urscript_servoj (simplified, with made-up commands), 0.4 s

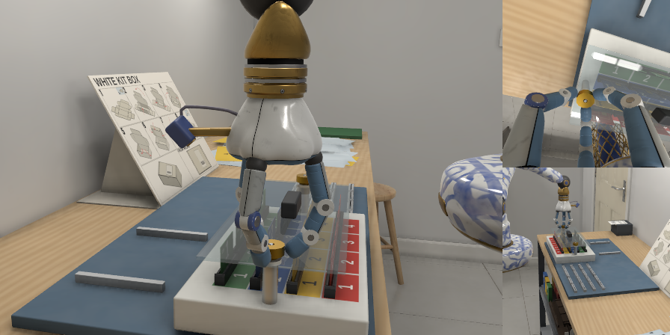R joints -75 53 -50 87 44 61 118, 439 360 118, -1 -1 -100, -25 -97 1, 27, tips 0 -24 146, 17 11 146, -18 10 146. Torso joints 520. Base. Camera 360 818 298, 21 -95 -21, -97 -22 2
servoj([-1.3060, 0.9230, -0.8682, 1.5262, 0.7669, 1.0715, 2.0682])
rq_move(207)
set_thumb([0.000, -0.024, 0.146])
set_index([0.017, 0.011, 0.146])
set_middle([-0.018, 0.010, 0.146])
set_torso([0.520])
set_base([0.000, 0.000, 0.0000])

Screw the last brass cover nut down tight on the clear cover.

servoj([-1.1969, 0.8406, -0.6705, 1.5283, 0.5912, 0.9941, 1.2645])
rq_move(206)
set_thumb([0.000, -0.023, 0.146])
set_index([0.018, 0.010, 0.145])
set_middle([-0.019, 0.010, 0.146])
set_torso([0.521])
set_base([0.000, 0.000, -0.0002])
